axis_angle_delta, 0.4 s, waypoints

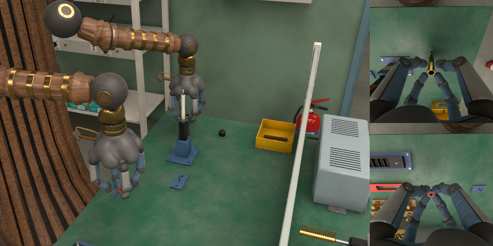R 713 -84 909, 0 0 -100, 35 94 0, 14, tips 0 -17 177, 17 -1 178, 0 17 178, -17 0 178. L 484 395 845, 0 0 -100, -94 35 0, 34, tips 0 27 179, 27 0 179, 0 -26 179, -26 0 179. Camera 1369 -505 1550, -61 61 -50, 71 70 -1

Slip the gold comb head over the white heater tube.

right position: 0.0 0.0 0.0; gripper: 0.0; thumb: -0.1 1.8 -1.1; index: -2.6 0.1 -1.7; middle: -0.1 -2.3 -1.4; ring: 2.8 -0.3 -1.9
left position: 0.0 0.0 -0.2; rotation: 0.41 -0.85 0.32 0.1; gripper: 3.4; thumb: 0.0 0.0 0.0; index: 0.0 0.0 0.0; middle: 0.0 0.0 0.0; ring: -0.1 0.0 -0.1
